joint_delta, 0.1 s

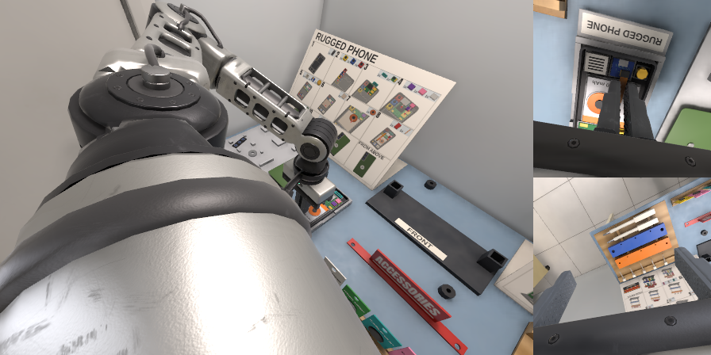R joints 1 130 43 99 -38 115 -143, 273 -297 521, 0 0 -100, 0 100 0, 110. L joints 74 83 -108 129 66 -66 64, 276 324 37, 0 0 -100, -21 98 0, 6. Torso joints 418. Base. Head 66 49. Camera 71 71 508, 26 60 -76, 92 -40 0

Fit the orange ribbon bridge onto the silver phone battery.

R500500500500500500500500 L506488514455529504461494 E499500
